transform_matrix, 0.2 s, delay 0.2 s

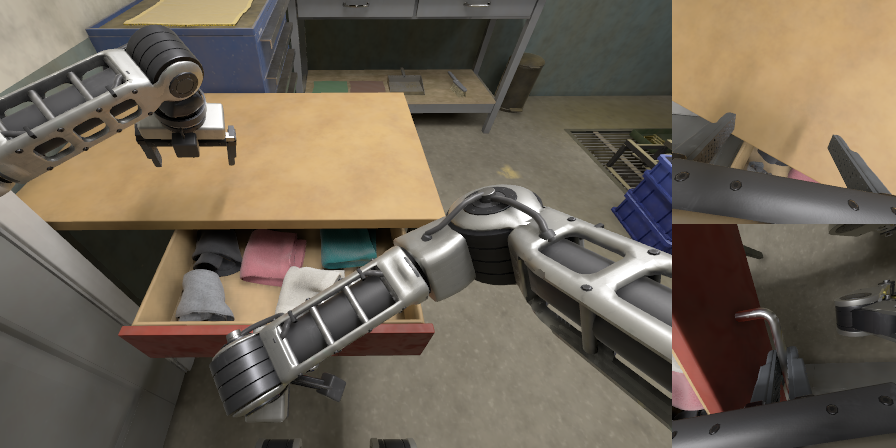R 260 86 708, 28 0 -96, -96 -2 -28, 10. L 558 251 906, 36 27 -89, 27 -95 -18, 110. Base. Head 0 49. Camera 117 0 1229, 66 0 -75, 0 -100 0
right matrix: 0.018 -0.960 0.279 0.260 -1.000 -0.018 0.002 0.086 0.003 -0.279 -0.960 0.708; gripper: 0.010
left matrix: 0.893 0.268 0.363 0.558 0.174 -0.947 0.271 0.251 0.416 -0.179 -0.892 0.906; gripper: 0.110
base: 0.000 0.000 0.000
head: -0.001 0.851

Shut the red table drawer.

right matrix: 0.016 -0.912 0.410 0.310 -1.000 -0.017 0.001 0.087 0.006 -0.410 -0.912 0.707; gripper: 0.000
left matrix: 0.893 0.268 0.362 0.558 0.174 -0.947 0.271 0.251 0.415 -0.179 -0.892 0.905
head: -0.003 0.853
